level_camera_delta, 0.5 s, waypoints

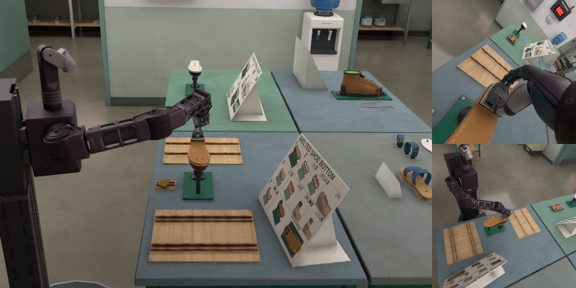R -57 778 1826, 0 100 1, 0 -1 100, 50, tips 13 8 105, 20 71 105, 5 71 105, -8 33 54, -18 33 48. Base. Camera 970, 1 41 91, 100 -2 0

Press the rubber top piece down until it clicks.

R500497500500500500485t501512499i499494500m500492499r500501494l500501495 B500500500
